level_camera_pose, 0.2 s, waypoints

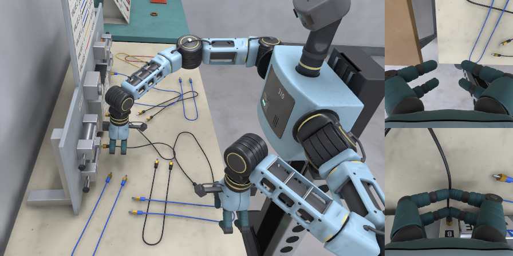R -175 803 789, -6 100 0, 10 0 -99, 0, tips 19 -5 108, 19 6 108, -19 5 108, -19 -5 107. L 152 651 436, 0 100 0, -14 0 99, 36, tips 19 26 111, 19 -26 110, -19 -26 110, -19 26 110. Base. Camera 842, 7 65 76, 99 -11 0
R456701447494600500510500401000t500500500i500500500m500500500r500500500 L538663359500600500486500599036t500500500i500500500m500500500r500500500 B500500500

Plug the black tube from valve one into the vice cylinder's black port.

R454701447495600500509500400000t500513488i500480480m500481480r500518482 Lt500500499i500499500m500499500r500501500
